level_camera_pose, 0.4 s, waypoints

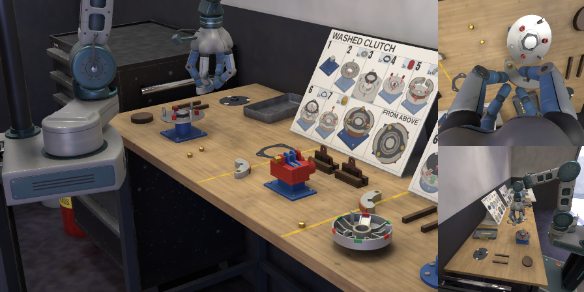R -43 504 1821, -4 100 6, 39 -4 92, 27, tips 0 -19 154, 34 0 158, 0 27 156, -12 0 151. Base. Camera 654, -2 35 94, 100 5 0
R489626705496600506539496592027t500500500i500500500m500500500r500500500 B500500500

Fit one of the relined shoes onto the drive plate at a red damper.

R483636704494600507542496590013t500505498i478500491m500484493r501500499
